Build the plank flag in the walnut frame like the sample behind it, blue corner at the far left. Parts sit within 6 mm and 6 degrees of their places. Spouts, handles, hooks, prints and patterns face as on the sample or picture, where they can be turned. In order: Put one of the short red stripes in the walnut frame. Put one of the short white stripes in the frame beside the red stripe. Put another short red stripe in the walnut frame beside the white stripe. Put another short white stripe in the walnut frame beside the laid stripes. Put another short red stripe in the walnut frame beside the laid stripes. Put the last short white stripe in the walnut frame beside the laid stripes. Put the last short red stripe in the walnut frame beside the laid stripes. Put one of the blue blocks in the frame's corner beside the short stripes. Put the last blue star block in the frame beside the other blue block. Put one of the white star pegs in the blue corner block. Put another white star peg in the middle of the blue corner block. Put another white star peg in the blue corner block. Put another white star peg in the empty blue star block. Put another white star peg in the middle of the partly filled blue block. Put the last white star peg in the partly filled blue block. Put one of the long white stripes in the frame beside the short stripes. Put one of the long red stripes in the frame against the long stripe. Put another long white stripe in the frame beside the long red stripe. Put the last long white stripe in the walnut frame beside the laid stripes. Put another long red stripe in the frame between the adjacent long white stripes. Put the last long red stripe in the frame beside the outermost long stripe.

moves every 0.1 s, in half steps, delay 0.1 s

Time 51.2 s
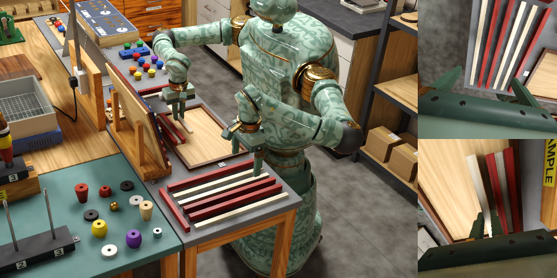C535 R479764662500600501411500454015e463717732 L533737563500600500455500589110e601705553

R501502497
hold
hold
hold
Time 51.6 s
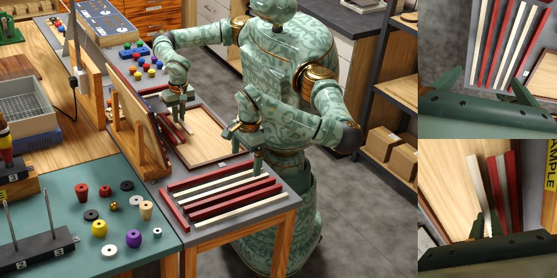C535 R479765662501600500411501454015e463718731 L533737563500600500455500589110e601705553

hold
R500508500
R500518500499500503500
R500526500e503528501
R501528502
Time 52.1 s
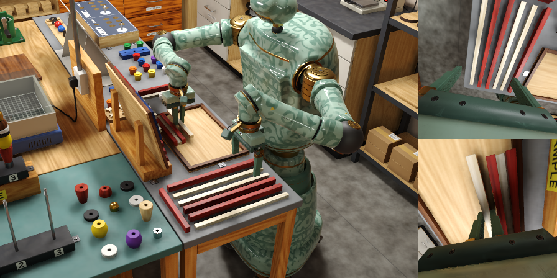C535 R479767662500600500411500454015e463719731 L533737563500600500455500589110e601705553

R498522505
R495510509500500500500
R499504507
R499502503
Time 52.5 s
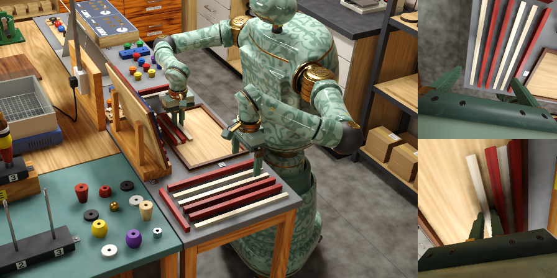C535 R479771663500600500411500454015e464724732 L533737563500600500455500589110e601705553

hold
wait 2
R501502502500500500510
R501502502500500500505
hold
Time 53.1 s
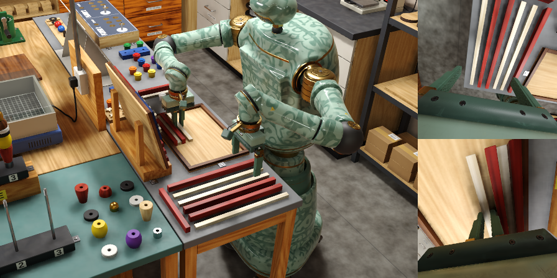C535 R479772663500600500411500454018e464724733 L533737563500600500455500589110e601705552

hold
R500498500
hold
R500492500
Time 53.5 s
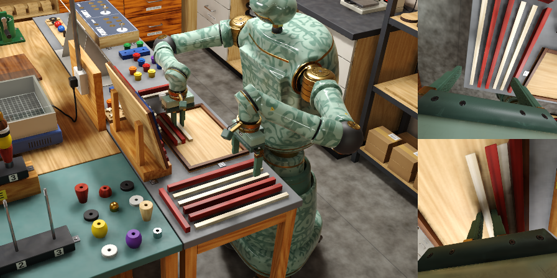C535 R479772663500600500411500454020e464724733 L533737563500600500455500589110e601705553

R500484500
R501474502
R501466502
R500462504500498500507
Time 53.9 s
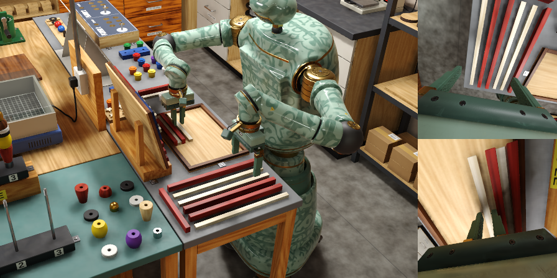C535 R479768663500600500411500454020e463722733 L533737563500600500455500589110e601705553

R498462510500494500500
R492470526500484500500
R488484544500472500500
R483496557500464500500
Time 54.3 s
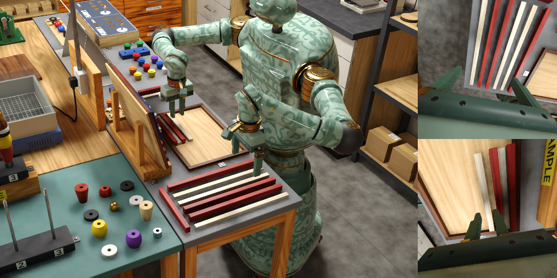C535 R477761666500600500416500446027e462716735 L533737563500600500455500589110e601705553

R482502560500460500500e507522556
R482502560500460500500
R482502560503460501500
R482502560503460501500
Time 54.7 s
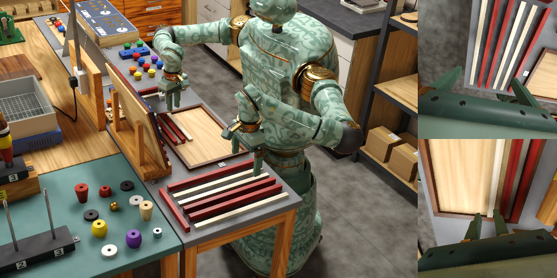C535 R473761679500600500435500424027e464720748 L533737563500600500455500589110e601705553

R482502560500462500500
R480502561500462500500
R480502561500460500500
R482502560500460500500
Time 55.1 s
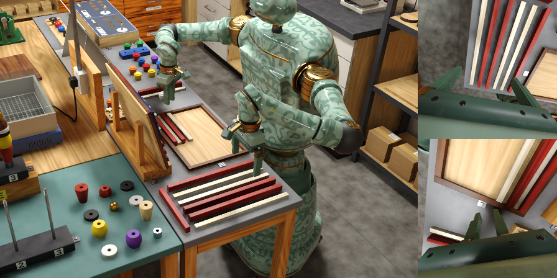C535 R469762692500600500460500408027e467722761 L533737563500600500455500589110e601705553

R483502561501462502500
R483502561503462501500e527512551
R482502560502460499500
R482502560500460500500
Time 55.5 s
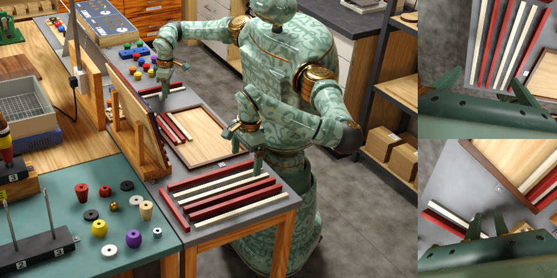C535 R465762705500600501488501401027e472724773 L533737563500600500455500589110e601705553

R482502560500462500500
R482502560500460500500
R482502560500460500500
R482502560501460502500
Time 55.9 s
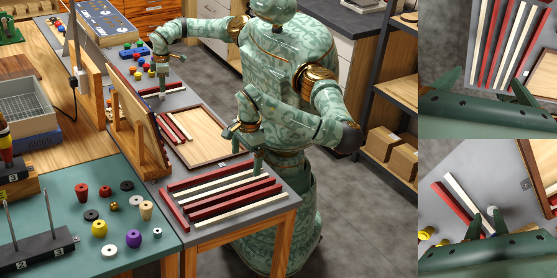C535 R461763718500600500518500402027e479725784 L533737563500600500455500589110e601705553

R482502560501462502500
R485506552500466500500
R489512536500476500500
R493514519501486502500
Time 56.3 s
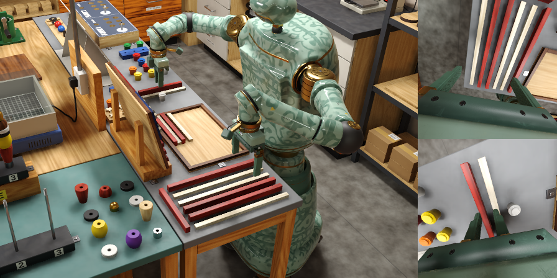C535 R457764729500600500543500409027e486722793 L533737563500600500455500589110e601705553

R498510510
R500504504500498500500
hold
hold
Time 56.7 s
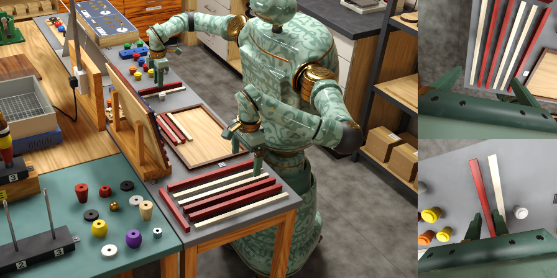C535 R456766731500600500547500411027e488721795 L533737563500600500455500589110e601705553

hold
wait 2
R500508500
R500516500502500499500
R501520502
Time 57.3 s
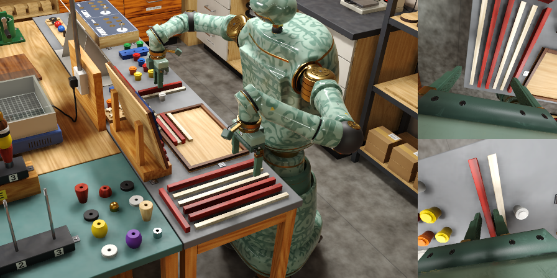C535 R456767731500600500547500411027e488722795 L533737563500600500455500589110e601705553

R501518502
R501510502
R500504500
R500500500
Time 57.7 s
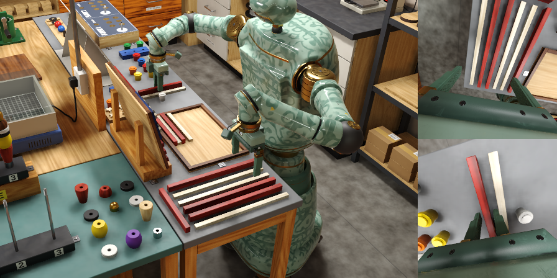C535 R456770731500600501546501411027e488723795 L533737563500600500455500589110e601705553

hold
R500498500500500500473
hold
hold
R503500501
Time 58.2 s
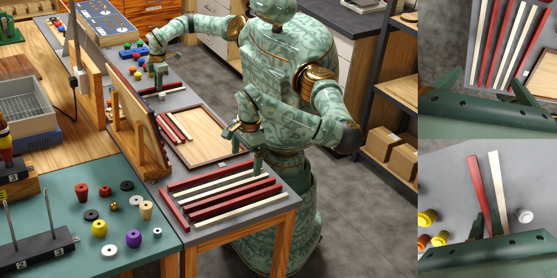C535 R456770731500600501546501411015e488723795 L533737563500600500455500589110e601705553

R503498501
R501492502
R500486500
R500476500
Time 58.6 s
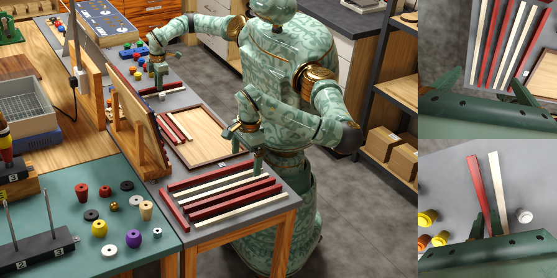C535 R456770731500600501547501411015e488723795 L533737563500600500455500589110e601705553

R502468499
R503460496
R505460491500506500500
R510472475500518500500
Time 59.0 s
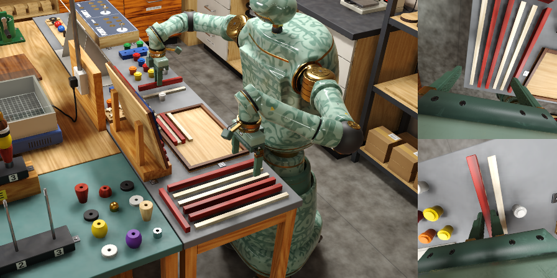C535 R456763731500600501546501411015e487721794 L533737563500600500455500589110e601705553

R516484459500528500500
R520492448500534500500
R522496445500536500500
R524500444500536500500
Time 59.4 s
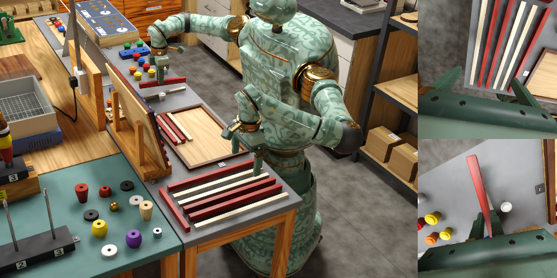C535 R459759723500600501529501404015e482722789 L533737563500600500455500589110e601705553

R524500444500536500500
R522498445498538501500
R522498445497538499500
R524498444499538498500
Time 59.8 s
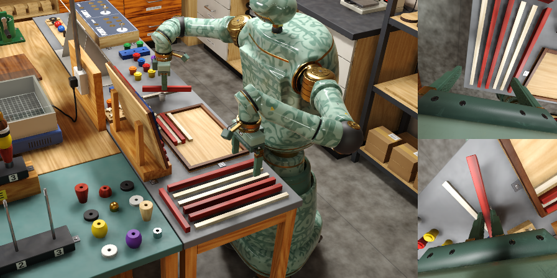C535 R464759711500600501502501400015e475722780 L533737563500600500455500589110e601705553

R522498445500536500500
R522498445500536500500
R523498447500538500500
R522498445498538501500e478498446
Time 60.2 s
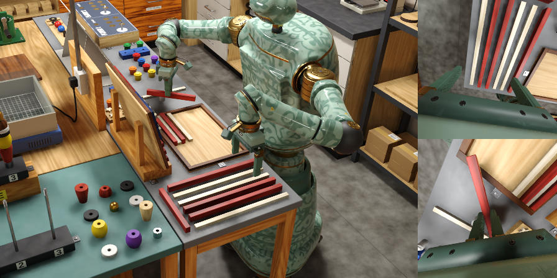C535 R469759699500600501475501403015e469721769 L533737563500600500455500589110e601705553

R522498445498536501500e481498447
R522500445500536500500e482494444
R522498445499538498500
R522498445499538498500
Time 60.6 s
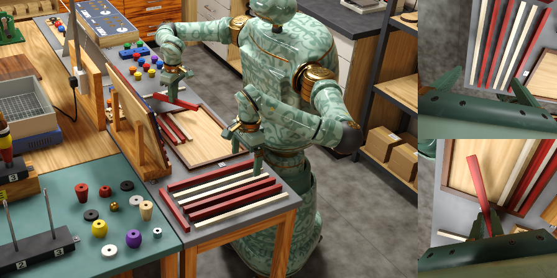C535 R474759687500600501449501414015e465720757 L533737563500600500455500589110e601705553

R523498447498536501500
R523500447498536501500
R525498446500538500500
R522500445500538500500
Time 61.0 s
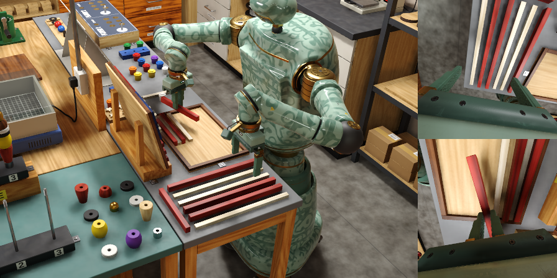C535 R479759675500600500428500431015e463717744 L533737563500600500455500589110e601705553

R520502448498534501500
R516508464497524499500e502506463
R511514481499512498500e502514481
R505512493500506500500e502512490
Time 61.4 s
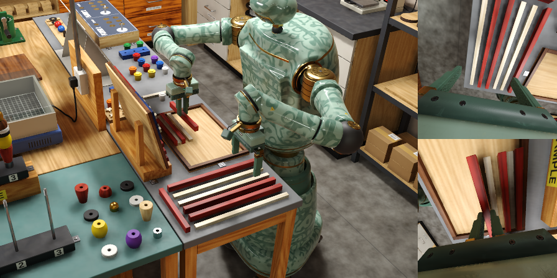C535 R483760665500600500413500451015e462714733 L533737563500600500455500589110e601705553

R501506497
hold
R500500500
hold
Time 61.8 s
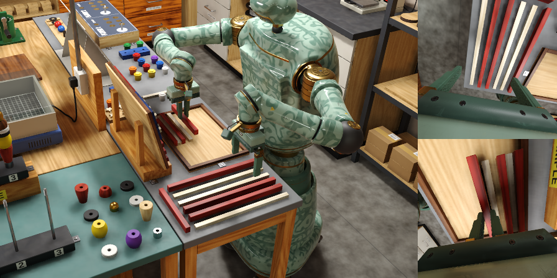C535 R483762664500600500412501453015e463716732 L533737563500600500455500589110e601705553

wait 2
R503510501
R502522499
R502528499
R498526501
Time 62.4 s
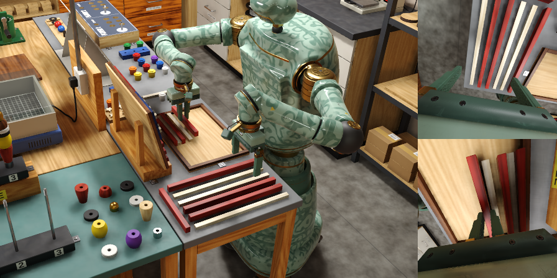C535 R483765664500600501412501453015e463718732 L533737563500600500455500589110e601705553

R491518500
R483508497
R480500496
R481498498
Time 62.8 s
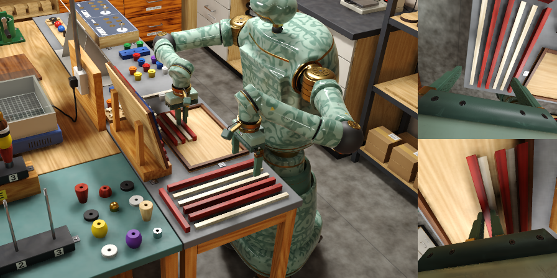C535 R482769663500600501412501453015e463721732 L533737563500600500455500589110e601705553

R488500499
hold
hold
hold
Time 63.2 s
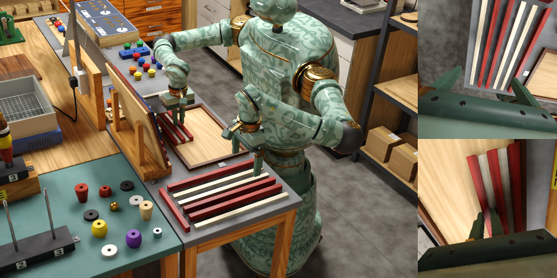C535 R479769663501600501412501453015e464721732 L533737563500600500455500589110e601705553

hold
R498500501500500500510
R498500501500500500505
hold
hold
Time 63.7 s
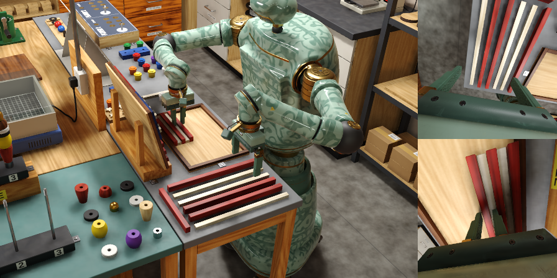C535 R479769663501600501412501453020e464721732 L533737563500600500455500589110e601705553

R503496501
R503492501
R500484500
R500478500
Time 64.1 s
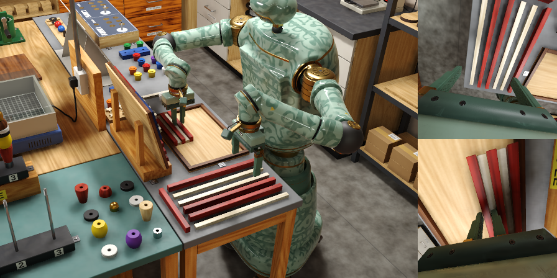C535 R479768663501600501412501453020e463721732 L533737563500600500455500589110e601705553

R500472504501504502507
R500468509501508502500
R495472522500516500500
R492484539500528500500
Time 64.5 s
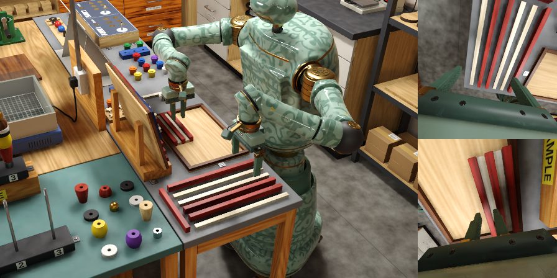C535 R479762664500600501410500457027e463716733 L533737563500600500455500589110e601705553

R489494552500536500500
R489500556500538500500e502496559
R489500556500538500500e504498560
R489500556500540500500
